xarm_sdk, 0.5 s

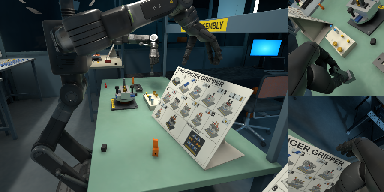R 510 -419 329, 0 0 -100, 100 0 0, 96, tips 15 -12 123, 21 106 124, 4 106 125, -13 107 122, -28 104 102. L 493 226 186, 0 -4 -100, 26 97 -3, 1, tips 15 -36 124, 16 -59 125, 7 -45 63, -10 -42 56, -22 -41 51. Base. Camera 181 -995 429, 19 92 -35, 98 -20 0
right.set_servo_cartesian([510.4, -418.9, 329.1, 180.0, 0.0, 90.0])
right.set_gripper_position(850)
right.move_thumb(15.0, -12.0, 123.1)
right.move_index(21.1, 105.7, 124.2)
right.move_middle(4.0, 106.2, 125.3)
right.move_ring(-12.5, 106.7, 121.6)
right.move_little(-28.1, 104.4, 102.2)
left.set_servo_cartesian([493.4, 226.3, 185.6, -178.0, 0.5, 165.1])
left.set_gripper_position(12)
left.move_thumb(15.3, -35.8, 123.8)
left.move_index(15.7, -59.5, 124.6)
left.move_middle(6.8, -44.9, 62.9)
left.move_ring(-10.5, -42.0, 56.2)
left.move_little(-22.0, -41.4, 51.2)
base.move(0.0, 0.0, 0.0)

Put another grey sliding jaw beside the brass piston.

right.set_servo_cartesian([510.4, -418.8, 329.3, 179.9, 0.0, 90.0])
right.move_thumb(14.9, -11.9, 123.1)
left.set_servo_cartesian([407.5, 128.3, 222.7, -174.8, 0.0, 139.0])
left.set_gripper_position(0)
left.move_thumb(16.2, -49.6, 119.2)
left.move_index(17.9, -46.2, 119.9)
left.move_middle(6.7, -45.0, 62.9)
left.move_ring(-10.7, -42.2, 56.1)
left.move_little(-21.2, -40.6, 51.7)
